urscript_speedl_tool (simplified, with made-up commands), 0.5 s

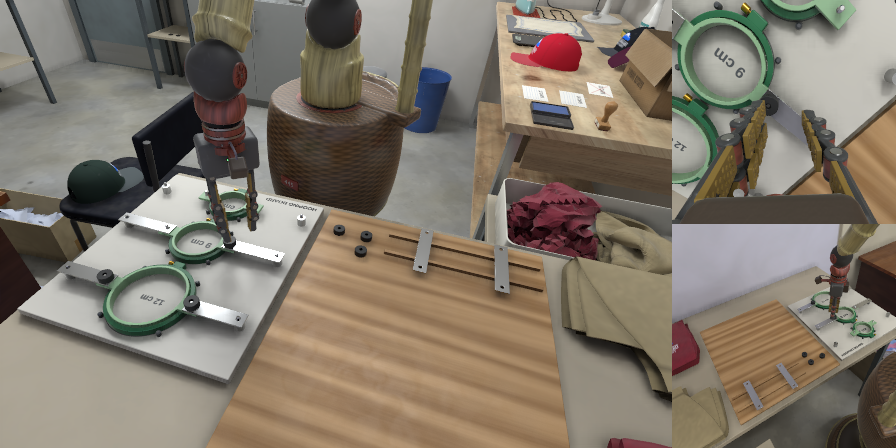R -162 469 555, 0 100 -1, 89 1 45, 38. Base. Camera 559, 3 64 77, 100 -4 0

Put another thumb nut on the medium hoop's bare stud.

speedl(in_tool([-0.077, 0.146, -0.009, -0.01, 0.00, -1.66]), a=5)
rq_move(181)
set_base([0.000, 0.000, 0.000])
